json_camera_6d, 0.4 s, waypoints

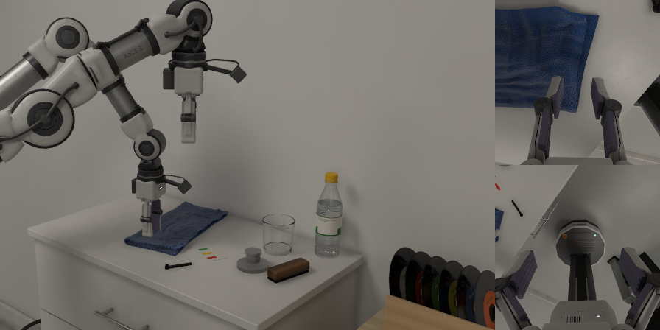R -111 -54 1216, -3 96 28, 7 28 -96, 96. L -244 160 1639, -2 96 28, -32 25 -91, 35. Camera 672, 2 -96 -28
{"right": {"position": [-0.111, -0.054, 1.216], "rotation": [0.997, 0.005, 0.073, 0.069, 0.277, -0.958], "gripper": 0.096}, "left": {"position": [-0.244, 0.160, 1.639], "rotation": [0.946, 0.110, -0.307, -0.325, 0.255, -0.911], "gripper": 0.035}}

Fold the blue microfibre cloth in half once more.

{"right": {"position": [-0.110, -0.054, 1.216], "rotation": [0.997, 0.003, 0.073, 0.069, 0.278, -0.958], "gripper": 0.096}, "left": {"position": [-0.250, 0.159, 1.640], "rotation": [0.919, 0.136, -0.370, -0.393, 0.247, -0.886], "gripper": 0.035}}
